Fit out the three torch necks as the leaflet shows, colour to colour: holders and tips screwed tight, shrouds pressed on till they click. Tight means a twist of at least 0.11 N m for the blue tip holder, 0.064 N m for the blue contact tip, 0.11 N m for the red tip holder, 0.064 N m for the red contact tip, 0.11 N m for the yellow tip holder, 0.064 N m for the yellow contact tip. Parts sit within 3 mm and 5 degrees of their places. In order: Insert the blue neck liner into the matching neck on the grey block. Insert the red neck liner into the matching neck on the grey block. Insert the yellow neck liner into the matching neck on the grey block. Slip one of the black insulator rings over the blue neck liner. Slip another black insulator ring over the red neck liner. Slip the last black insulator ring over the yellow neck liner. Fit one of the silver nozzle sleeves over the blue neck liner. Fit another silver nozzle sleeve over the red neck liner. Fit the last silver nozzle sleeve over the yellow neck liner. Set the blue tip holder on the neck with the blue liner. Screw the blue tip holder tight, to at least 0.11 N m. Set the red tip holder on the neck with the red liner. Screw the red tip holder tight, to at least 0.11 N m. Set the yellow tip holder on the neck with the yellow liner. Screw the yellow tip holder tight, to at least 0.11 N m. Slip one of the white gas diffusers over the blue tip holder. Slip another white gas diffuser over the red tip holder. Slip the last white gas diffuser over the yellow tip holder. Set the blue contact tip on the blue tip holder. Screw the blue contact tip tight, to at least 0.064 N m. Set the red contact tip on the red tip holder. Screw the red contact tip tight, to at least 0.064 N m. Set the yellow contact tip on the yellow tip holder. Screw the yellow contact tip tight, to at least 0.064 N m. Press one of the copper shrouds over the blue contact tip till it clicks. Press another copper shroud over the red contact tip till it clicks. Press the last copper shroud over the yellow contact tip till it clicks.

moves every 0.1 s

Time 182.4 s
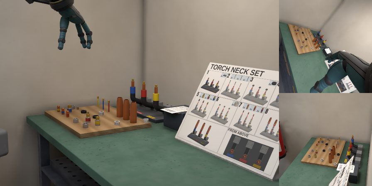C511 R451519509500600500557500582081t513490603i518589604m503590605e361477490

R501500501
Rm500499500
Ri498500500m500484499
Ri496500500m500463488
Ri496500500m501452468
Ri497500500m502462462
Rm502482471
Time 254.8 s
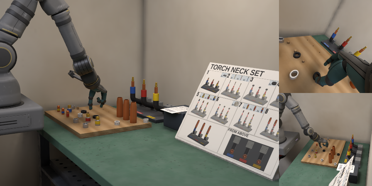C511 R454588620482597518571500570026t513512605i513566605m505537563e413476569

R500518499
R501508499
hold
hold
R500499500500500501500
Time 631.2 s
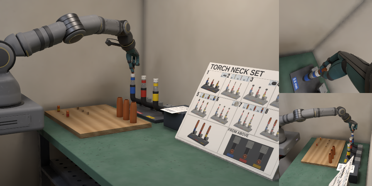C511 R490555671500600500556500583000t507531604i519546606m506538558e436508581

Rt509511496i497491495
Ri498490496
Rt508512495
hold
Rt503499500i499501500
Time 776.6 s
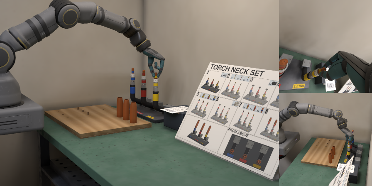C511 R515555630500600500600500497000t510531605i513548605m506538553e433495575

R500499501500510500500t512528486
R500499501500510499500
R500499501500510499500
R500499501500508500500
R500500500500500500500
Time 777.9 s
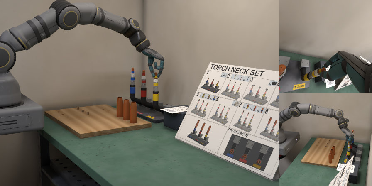C511 R515555630500600500599500486001t509530604i513549606m506538553e432497577

R500499500t501498500i500502500
Rt501498500i500502500
Rt502497500i500503500
Rt503491500i500508500m500498503
Rt503493500i500506500m500499503
Rt502495500i499504500m500500505
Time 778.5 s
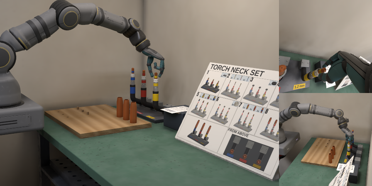C511 R515555630500600500599500486012t511522605i513556606m506537555e432497577

Rt501499500m500500505
Rm500500505
Rm499500503
hold
Rm500500502
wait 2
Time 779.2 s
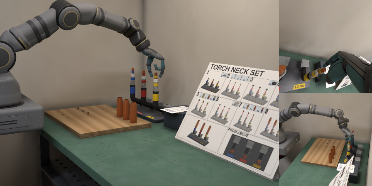C511 R515555630500600500599500486013t512521605i513557606m506537562e432497577

hold
R500500499500481500500t500501500i500499500
R500500499500461501500
R500500498500446501500
R500499499501445500500
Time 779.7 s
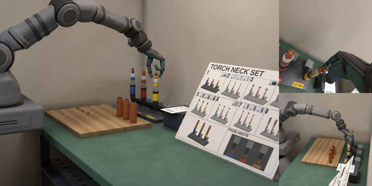C511 R515555630499600499596501528012t512522605i513557606m506537562e434494570

R501499500501461499500
R501498500501479499500
hold
hold
hold
hold
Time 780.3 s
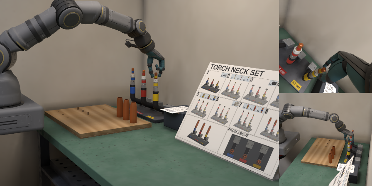C511 R515555630500600500586500552012t512522605i513557606m506537562e437495562

hold
R500500500
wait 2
R500500500t500505500i500494500
hold
Rt500505500i500493500
R500500500t500505500i501493500
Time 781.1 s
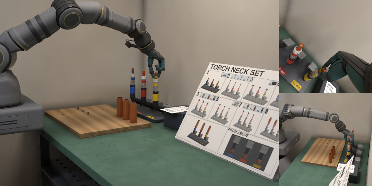C511 R515555630500600500586500552004t512527605i513551606m506537562e437495562

Rt500505500i501493500
Rt500505500i500498499
Rt501506498i502491497
Rt502515494i503482492m500500498
Rt503524489i505473487m500500497
Rt504526488i506472485
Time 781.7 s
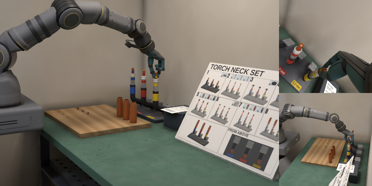C511 R515555631500600500586500552000t512530604i513548606m506537560e437495562

Rm500500497
Rm500500497
hold
Rm500500497
hold
Rt503523490i505475488m500500498
Rt501515494i503483493m500500498
Rt501512496i503486495m500500498
Rm500500498
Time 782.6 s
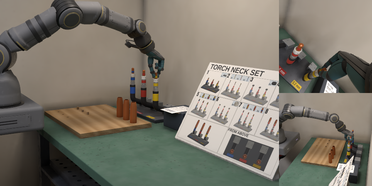C511 R515555631500600500586500552001t513529604i513548606m506537554e437495562

Rt501512496m500501498
hold
hold
Rt501513495i500484493
Rt501514495
R499499500500501500500t502516494i502482492
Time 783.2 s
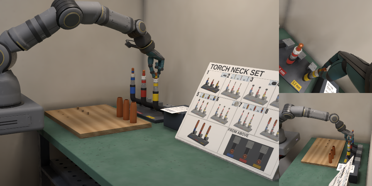C511 R515555631500600500586500552001t513529604i513548606m506538552e437495562

R499498500500503500500t503518493i504481492
R499498500500505500500
R499499500500507500500t503520492i504479491
R499499500500509500500t504522491i505476489
R499499500500511500500t504524489i505474487
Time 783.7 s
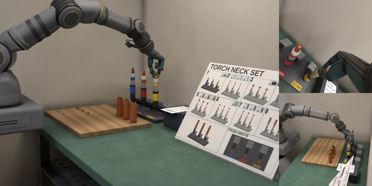C511 R515555631500600500589500545001t512530604i513548606m506538552e436494563

R500499500500512500500t505526488i506473486
R500498499500513500500
R500498499500513500500
R500499499500514500500t506524489i505475487
R500499499500514500500t505516494i503483493
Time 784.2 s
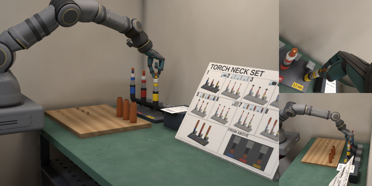C511 R515555631500600500596500528000t510530604i513547606m506538552e434493567

R500499499500514500500t506517493i503482492
R500498499500513500500t506516494
R500499500500513500500t506513496i500485494
R499499501500512500500t506516494i500483492
R499498500500509500500t507519493i501480491
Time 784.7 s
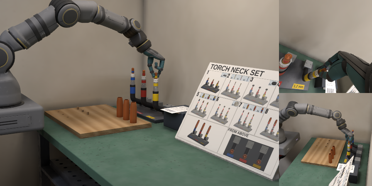C511 R515555631500600500600500509001t510529604i514547606m506538552e433494572

R499498500500505500500t508522491i503478490
Rt510524489i505476488
Rt510527487i506474486
Ri505474486
hold
R499498499500502500500
R499499499500505500500
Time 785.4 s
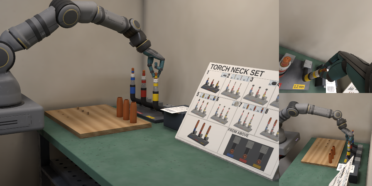C511 R515555631500600500600500504000t510530604i514547606m506538552e433495573

R499499499500507500500
R499498499500509500500
R500498499500510500500
R500499499500511500500t510526488
R499499499500511500500
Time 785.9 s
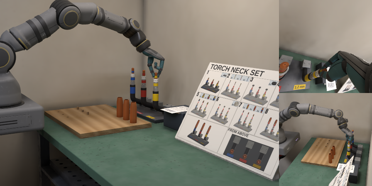C511 R515555631500600501600500492000t510530604i514547606m506538552e433496576

R499499498499510500500
R499499498499508500500
Rt511526488i505475487
hold
R499498498500501501500
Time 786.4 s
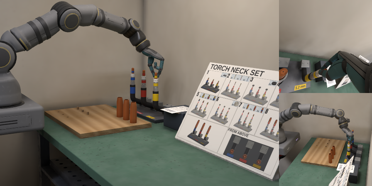C511 R515555631501600500598499482000t519539601i514545605m506538552e433498578

Rt497516492i505474486
R497498498
Rt494509495
hold
R497497498t494510495i505474486
R497494498
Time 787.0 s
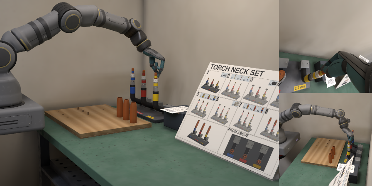C511 R516555631500600500598500481000t522545599i514544605m506538552e433499579

R497490498
R496486498
R496483498t494511493i505474485
R496482498i505473485
R497484498
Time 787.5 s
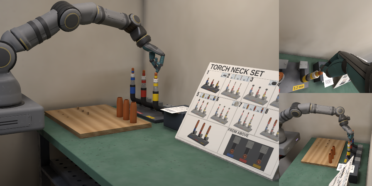C511 R515550631500600500598500481000t522543600i515540604m506538552e433498578

Rt494510495i505478488
Ri504481489m500500501
Ri504480489
Rt493509496i503483491m500500499
R500499499500499500500t494505497i502487494
R500497499500495500500t495498499i500496497m500499501
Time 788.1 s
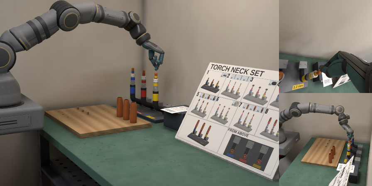C511 R515548631500600500598500481000t523542601i515539604m506538552e432497578

R500494499500490500500t493486502i498510501m500498506
R500493499500484500500t492480503i496520503m499499510
R500493499500481500500t493480503i497519503
R500495499500479500500t495487502
R501495499500478500500m500500502
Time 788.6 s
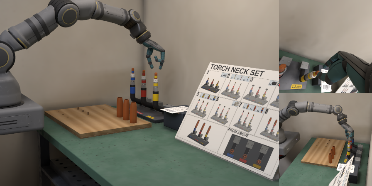C511 R515546631500600500600500503013t515522603i512558607m505537561e432493573

R501498498501478500500
R500500498501480500500t499500500
R500506498501486500500
R500510499
R500510500
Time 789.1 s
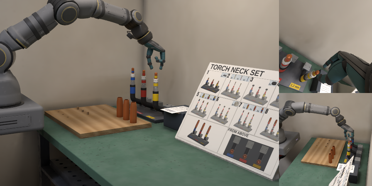C511 R515547630500600500596500528015t514520604i512559607m505537562e434492567

Rt499501501
hold
hold
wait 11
R500504500
R500509500
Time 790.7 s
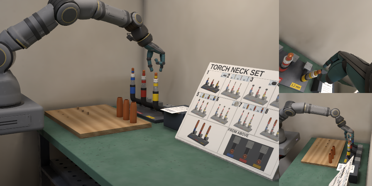C511 R515549630500600500596500528014t513521605i512559607m505537562e434492567

R500513500
R501514499
R501512499
R501509499
R500505499
